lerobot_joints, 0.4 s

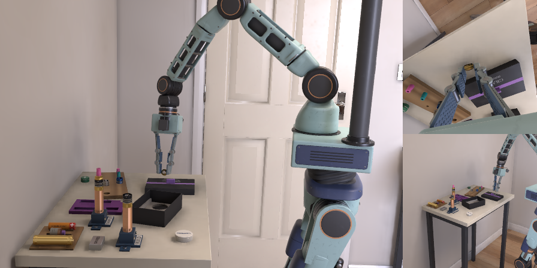R joints 1 44 -9 102 28 39 60, 523 -14 44, 0 20 -98, -100 1 0, 21. Torso joints 441. Base. Camera 104 1507 498, 18 -96 -21, -98 -20 3
{"j1.pos": 1.3, "j2.pos": 44.4, "j3.pos": -8.7, "j4.pos": 102.3, "j5.pos": 28.5, "j6.pos": 38.7, "j7.pos": 59.7, "grip.pos": 15, "t1.pos": 440.9, "forward.pos": 0.0, "left.pos": 0.0, "turn_left.pos": 0.0}

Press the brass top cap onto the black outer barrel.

{"j1.pos": 23.0, "j2.pos": 52.8, "j3.pos": 3.4, "j4.pos": 94.2, "j5.pos": 38.5, "j6.pos": 53.6, "j7.pos": 40.5, "grip.pos": 0, "t1.pos": 440.9, "forward.pos": -0.3, "left.pos": 0.2, "turn_left.pos": 0.0}
